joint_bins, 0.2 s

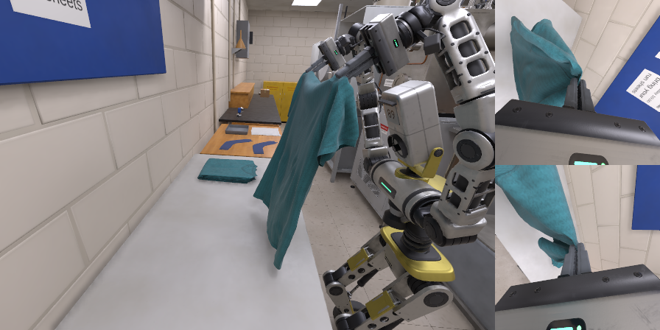R joints 166 19 -111 46 -64 99 114, 414 -205 1489, 77 0 -64, 64 1 77, 3. L joints 162 21 -100 47 -74 103 -54, 413 206 1488, 77 0 -64, 63 17 76, 4. Torso joints 354. Base. Camera 590 765 1501, 5 -91 -41, -100 -7 4

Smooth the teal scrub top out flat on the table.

128 128 128 128 128 128 128 0 128 128 128 128 128 128 128 2 128 85 128 128
